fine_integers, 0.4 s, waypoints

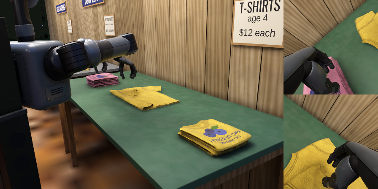R 686 -6 115, -1 0 -100, 81 -58 -1, 36, tips 17 21 123, 26 73 124, 6 73 124, -15 73 121. L 749 276 125, 1 0 -100, -89 46 -1, 36, tips 17 -21 123, 26 -73 125, 6 -73 125, -15 -73 121. Base. Camera -510 -895 441, 80 53 -29, 54 -84 -4
68622,-594,11548,-27908,-14366,171,3583,1653,2077,12338,2591,7302,12448,560,7318,12446,-1495,7337,12095,74865,27584,12486,-16228,26789,-13,3588,1685,-2063,12350,2592,-7317,12466,560,-7286,12462,-1494,-7330,12101,0,0,0

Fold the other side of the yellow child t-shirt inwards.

68529,-593,11592,-27914,-14373,161,3619,1660,2056,12339,2628,7333,12446,560,7323,12442,-1531,7337,12092,74769,27623,12547,-16225,26786,-25,3576,1693,-2045,12351,2637,-7334,12465,560,-7320,12460,-1540,-7331,12099,6469,5,11
